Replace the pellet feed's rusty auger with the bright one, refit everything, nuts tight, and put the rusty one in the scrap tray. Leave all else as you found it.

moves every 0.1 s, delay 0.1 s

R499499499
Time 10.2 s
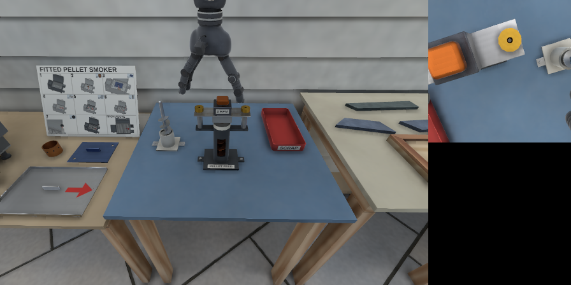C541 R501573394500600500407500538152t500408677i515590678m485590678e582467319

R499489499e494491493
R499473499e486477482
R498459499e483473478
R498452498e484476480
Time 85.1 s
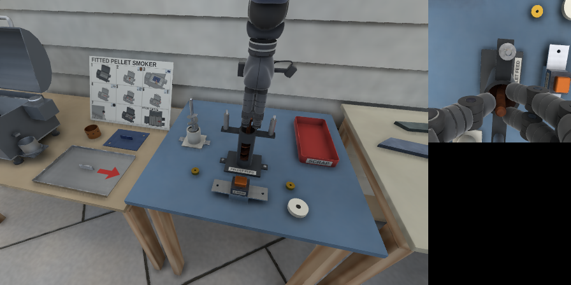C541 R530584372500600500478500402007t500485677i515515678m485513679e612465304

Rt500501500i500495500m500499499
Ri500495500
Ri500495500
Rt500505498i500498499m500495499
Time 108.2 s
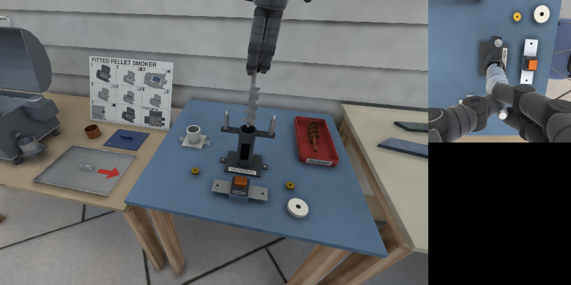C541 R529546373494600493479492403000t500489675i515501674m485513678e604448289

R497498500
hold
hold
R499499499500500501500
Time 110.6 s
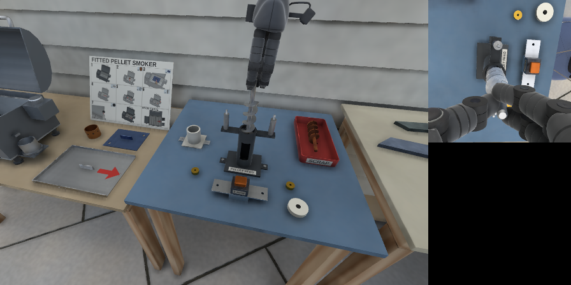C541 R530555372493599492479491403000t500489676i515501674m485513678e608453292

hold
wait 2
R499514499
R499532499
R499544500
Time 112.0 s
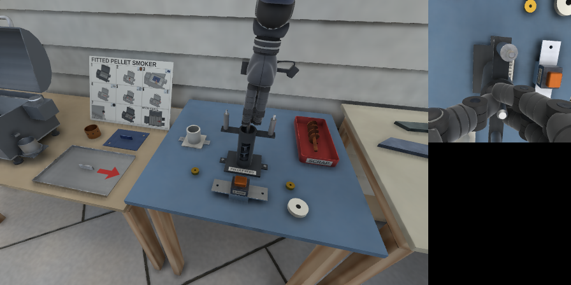C541 R530584372493599492479491403000t500489676i515501674m485513678e614466304

hold
R499499500t500507497i500497498m500489495
Rt500501500i500499500m500499500
R499499499t500498500i500502500m500501500
Rt500497500i500503500m500502500
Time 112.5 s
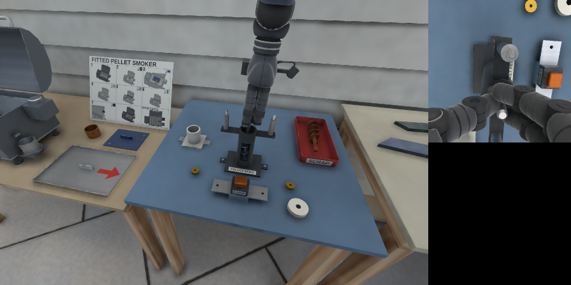C541 R530584373493599492479491403000t500488676i515501675m485514679e614467304

Rt500496500i500504500m500503500
Rt500492500i500512501m500507499
Rt500484500i500522503m500515499
Rt500484500i500523503
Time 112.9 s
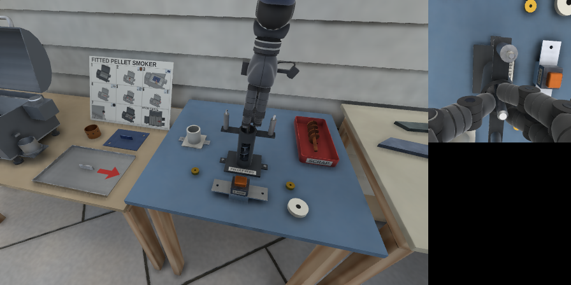C541 R530584372493599492479491403009t500482676i515509675m485519678e614467304

Rt500489500i500517502
R498492499t500497500i500507501m500502500
R498473499t500492500i500511500m500508500
R501457496500500499500t500485500i500517500m500515500
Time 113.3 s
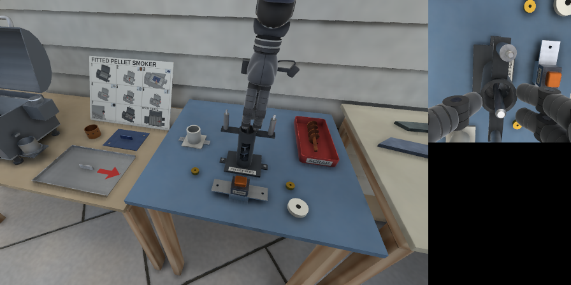C541 R530583372493599492479490403037t500469676i515528678m485530678e614466304

R507454486501500499500e501476473
R515466473501500499500e513480467
R526485459501500498500
R533504449501500498500
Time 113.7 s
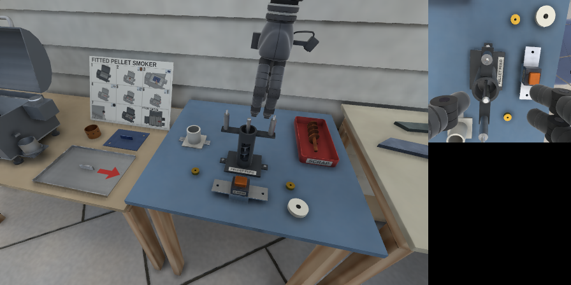C541 R535566365494600494479492403067t500455676i515544678m485544678e616457293

R535516446501500498500
R533526447501500498500e544511470
R529535452501500498500e539515477
R525545457501500498500e534520486
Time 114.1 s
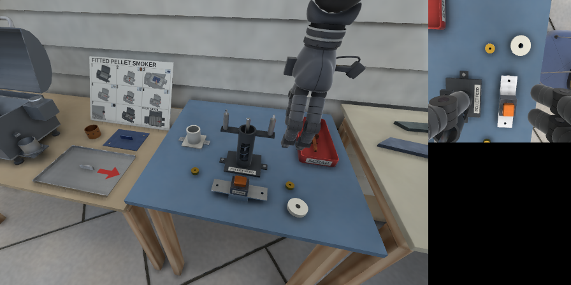C541 R549575343496600497478496402068t500454676i515544678m485544678e633459278

R520553466501500498500e528524499
R515559474e521528511
R509560483501500499500e514529521
R504556490501500499500e508528526
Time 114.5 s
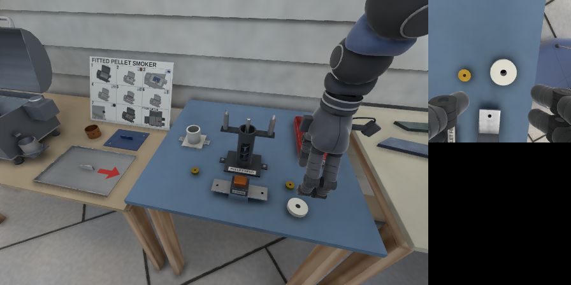C541 R557598330498600498478498402068t500454676i515545678m485545678e645468277

R501542495501500499500
R499525497501500499500
R499510498
hold
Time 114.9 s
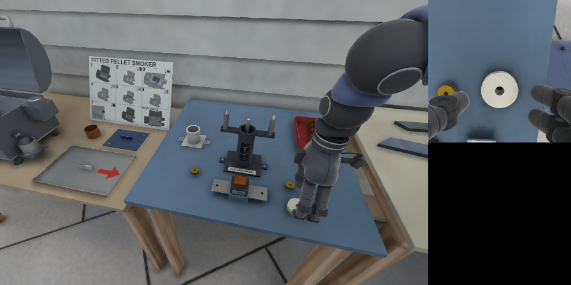C541 R558614327499600500478499402068t500454676i515545678m485545678e647477286

hold
hold
R500507501t500505500i500495500m500495500
R500515501
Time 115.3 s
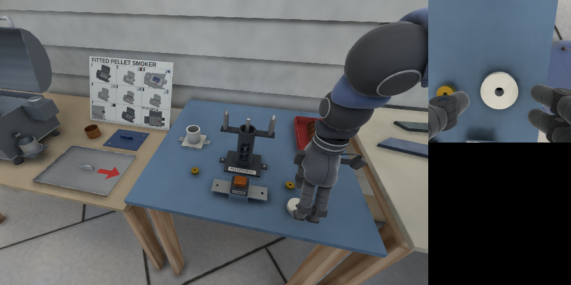C541 R558615327499600500478500402068t500454676i515544678m485544678e647478287

R500518501501500499500
R500516501t500505500i500496500m500495500
R499511500t500505500i500496500m500495500e501506506
R499505499i500496500
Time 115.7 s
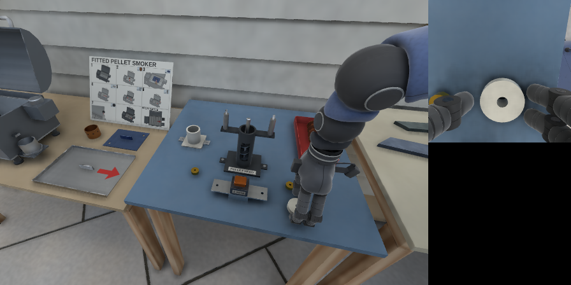C541 R559622328500600500478500402056t500460676i515539678m485539678e647482292

R499501499500500500500t500505500i500496500m500495500
Rt500505500i500496500m500495500
Rt500505500i500496500m500495500
Rt500499500i500496500m500501500
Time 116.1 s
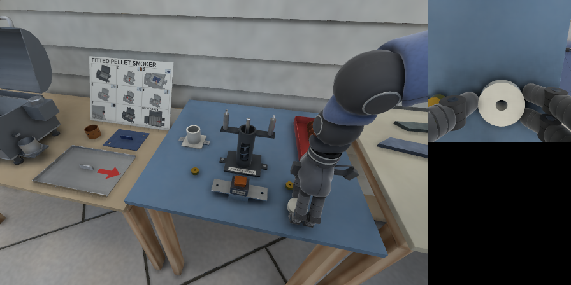C541 R559623328500600500478500402046t500465676i515535678m485534678e646483293

Rt500501500i500501500m500499500
Rt500505499i500498500m500496499
R498496500t500511498i500495499m500492499
R498484500t500513497i500491498m500490498
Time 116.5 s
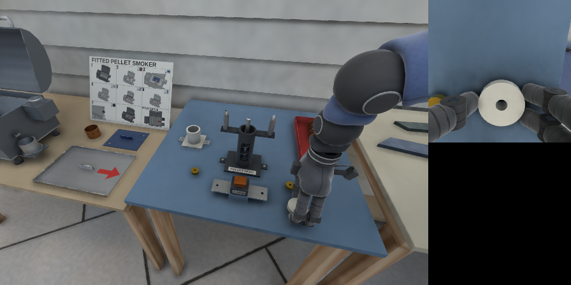C541 R559623328500600500478500402045t500466677i515534678m485534678e646483293

R498470501
R495455505t500512497i500490498m500489498e497476477
R490445512e491470476
R485443519e485471483
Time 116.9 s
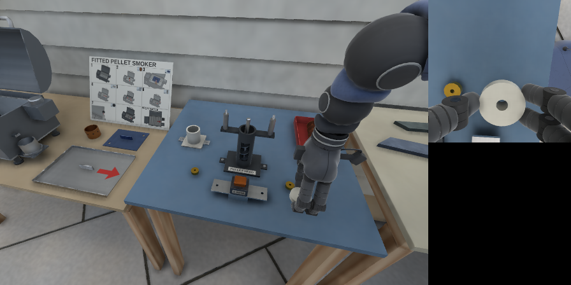C541 R558612329500600501478501402043t500467677i515533678m485533678e646476286

R481446524e481475491
R478449529e477477498
R475452533e473479503
R473455536e469481508
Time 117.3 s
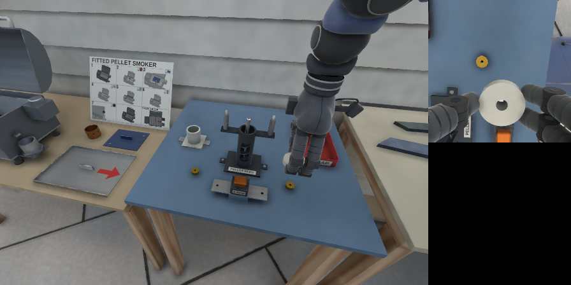C541 R550587341500600500478500402043t500467677i515533678m485533678e637464282

R472458538e466483511
R470462539e464485514
R469466540e462488516
R470474540e462492520
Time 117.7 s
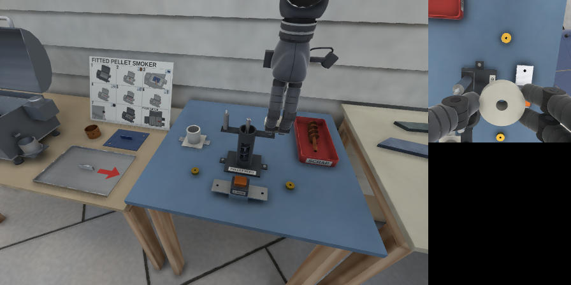C541 R539570357500600500478500402043t500467677i515533678m485533678e623456286

R472486537e466497522
R478505529e476506524
R486521518e488513523
R494524508e499514518
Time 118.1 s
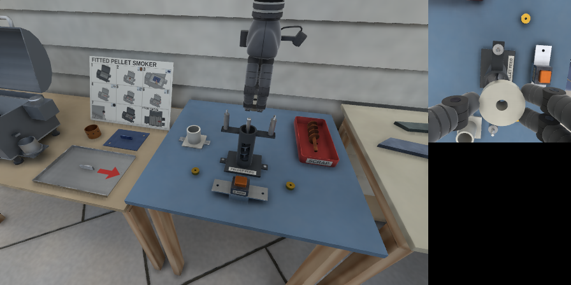C541 R529567371500600500478500402043t500467677i515533678m485533678e608454295

R498518502e503511511
R498510499e503507506
hold
hold
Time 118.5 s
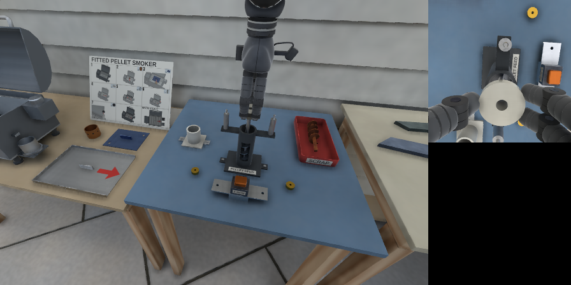C541 R528574373500600500478500402043t500467677i515533678m485533678e607458299

hold
hold
R500501500
R500503500
R499505499
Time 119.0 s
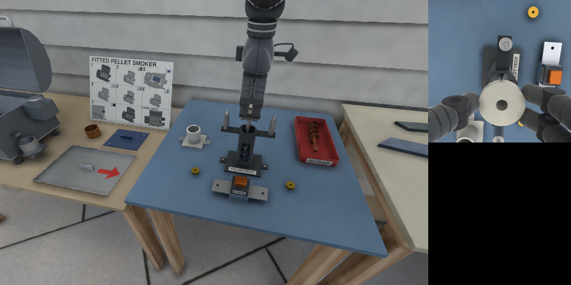C541 R528575373500600500478500402043t500467677i515533678m485533678e608459300

R499505499
R499504499
R499504500
R498505500
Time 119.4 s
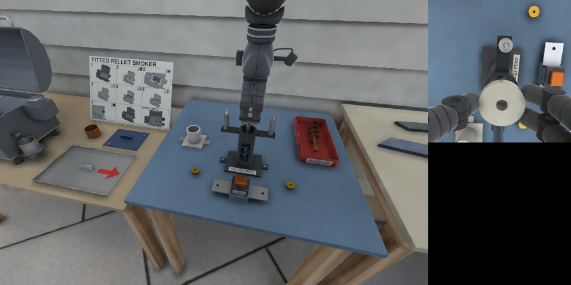C541 R528577373500600500478500402043t500467677i515533678m485533678e608460301

R498505500
R498505499
R499505499
R499505499
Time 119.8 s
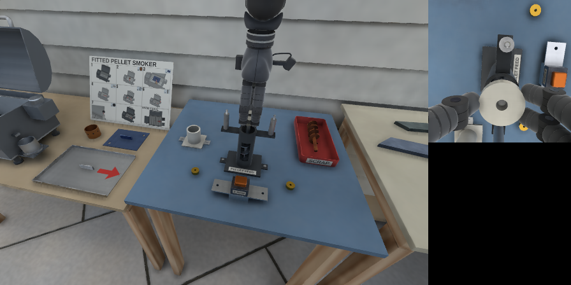C541 R528580373500600500478500402043t500467677i515533678m485533678e609461302

R499504499
R499504499
R499504500
R498505500
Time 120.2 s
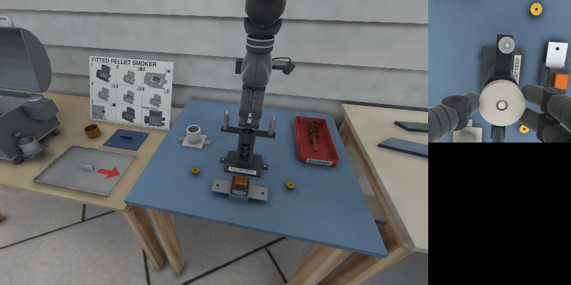C541 R528582373500600500478500402043t500467677i515533678m485533678e609462303

R498505499
R499505499
R499505499
R499505499
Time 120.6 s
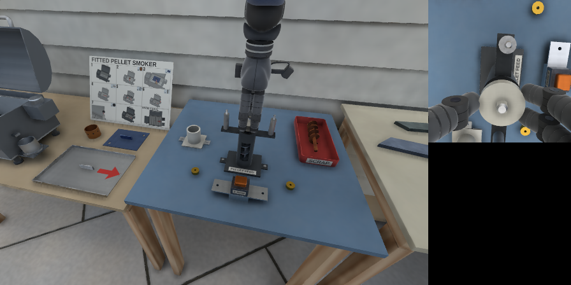C541 R528584373500600500478500402043t500467677i515533678m485533678e609464304

R499505500
R499505500
R499505499e499502503
R498504499
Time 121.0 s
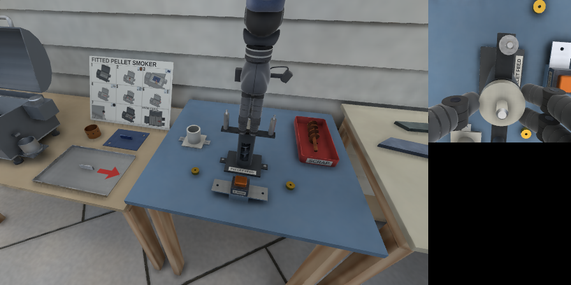C541 R528587373500600500478500402043t500467677i515533678m485533678e610465306

R498502500
hold
hold
hold
R499499499t500507498i500495499m500494498
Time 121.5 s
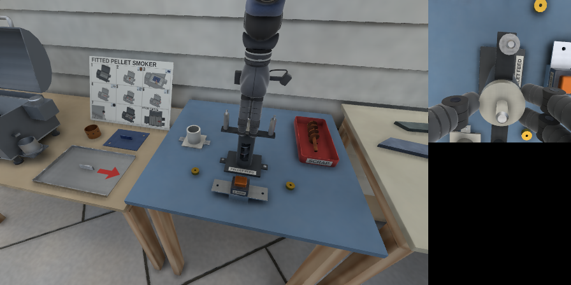C541 R528589373500600500478500402043t500467677i515533678m485533678e609465306

R499500499t500501500i500499500m500499500
Rt500499500i500501500m500501500
Rt500498500i500503500m500502500
Rt500497500i500504500m500504500
Rt500493500i500506500m500506500
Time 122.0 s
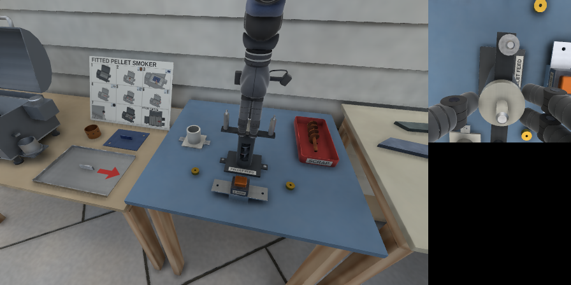C541 R528589373500600500478500402047t500465677i515535678m485534678e610466306

Rt500493500m500506500
Rm500504500
R499489499t500495500i500504500m500504500
R499473499t500497500
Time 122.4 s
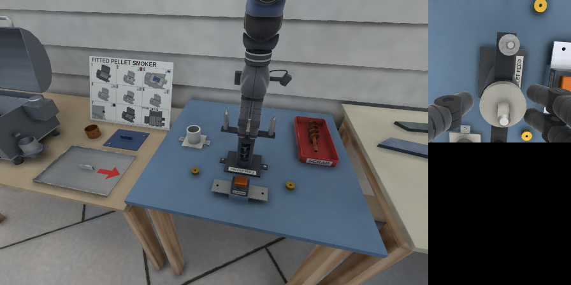C541 R528589373500600500478500402059t500459677i515540678m485540678e610466306

R498460497
R497456493e495479480
R496465483e499482480
R494484470e507491484
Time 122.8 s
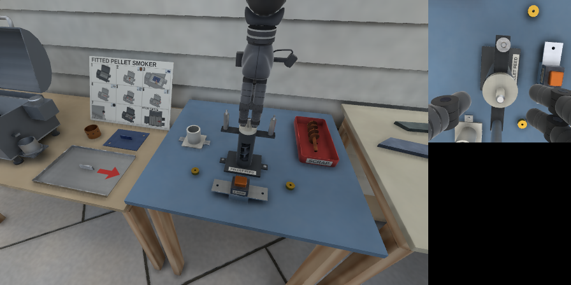C541 R528575371500600501478501402064t500456677i515543678m485543678e609459299

R492507460e513501492
R491523454e515508499
R491536454e515514507
R492544460e512519515
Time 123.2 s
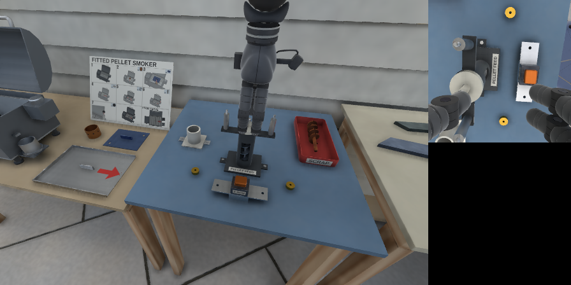C541 R525575356500600501478501402064t500456677i515543678m485543678e613457295

R493550469e507523522
R495551480e504526526
R497544489e502525524
R498532494e501519518
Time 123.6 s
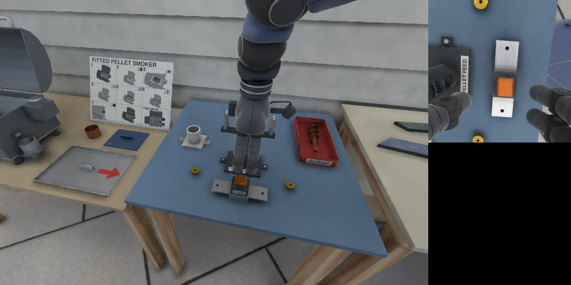C541 R523593344500600501478501402064t500456677i515543678m485543678e615466303

R499519497e501512511
hold
hold
hold
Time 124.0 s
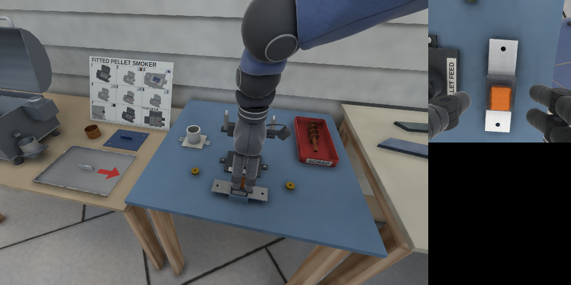C541 R523606341500600500478500402064t500456677i515543678m485543678e615471308

hold
R498507500499501500500t500504500i500496500m500495500
R498515499t500505500i500495500
R498521499t500505500i500495500m500495500
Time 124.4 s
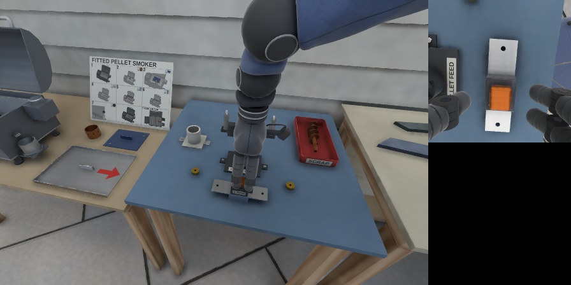C541 R523606342500600500478500402064t500456677i515543678m485543678e615472309

R499522499t500505500i500495500m500494500
R499520499t500505500i500495500m500494500
R499515500t500505500i500495500m500494500e499509507
R499509500t500506500i500495500m500494500
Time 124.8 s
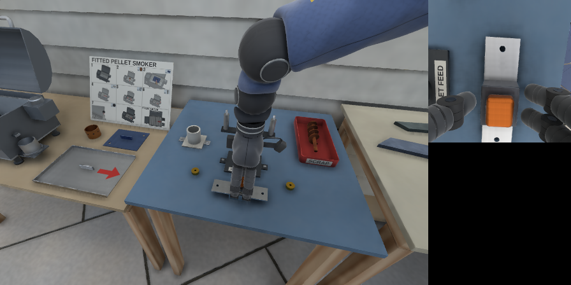C541 R522615341500600499477499403052t500462677i515537678m485536678e614478314

R498504499t500506500i500495500m500494500
Rt500506500i500495500m500499500
R499500500t500501500i500495500
Rt500506498i500497499m500495498
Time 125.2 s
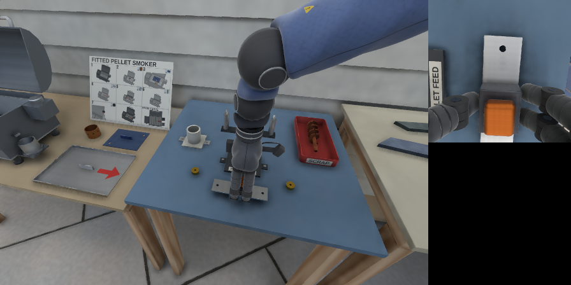C541 R522618341500600499477499403041t500468677i515531678m485532679e614478315

Rt500515495i500490497m500486496
Rt500523492i500483495m500480494
Rt500525491i500481494m500479494
hold
Rm500479494
R499497500
R499489500
R499477500
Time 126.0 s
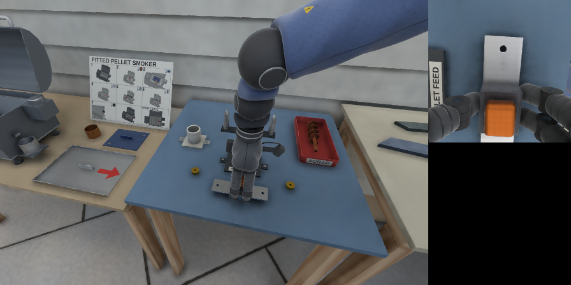C541 R522618341500600499477499403038t500470676i515530678m485530678e614478315

R500460504
R501446509e505473473
R502440515e503470471
R503441521e501474473
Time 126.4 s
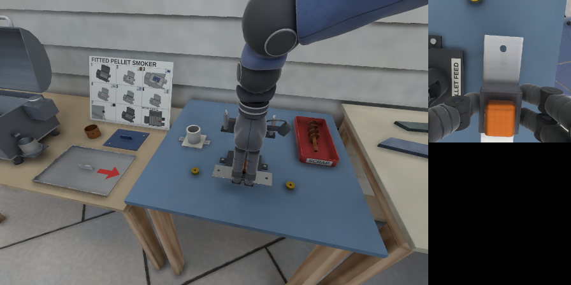C541 R523601344500600500477500403038t500470676i515530678m485530678e615471308

R504443527e498477477
R505446531e494479481
R506447533e490480484
R506451533e487483487
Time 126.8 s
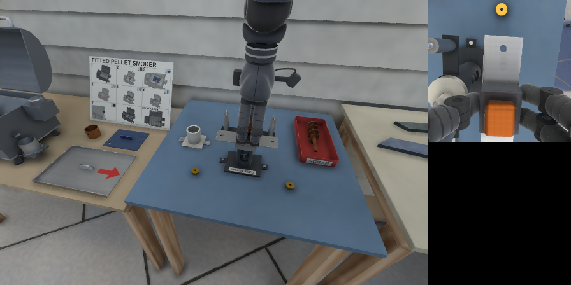C541 R526579356500600499478499403038t500470676i515530678m485530678e614460298

R506457533e485486491
R505469529e486490497
R504488523e491498504
R502505515e496505509
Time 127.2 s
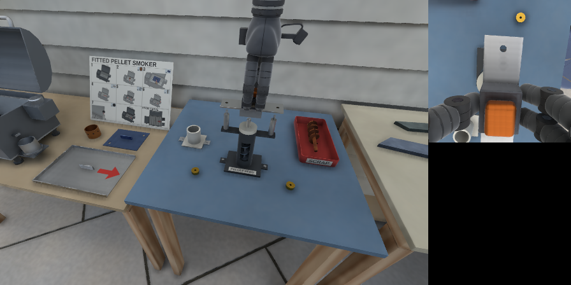C541 R529564369500600499477499403038t500470676i515530678m485530678e609454294

R501514508e500509510
R499512502e502507507
R498506498e502504504
R498500498e502502502
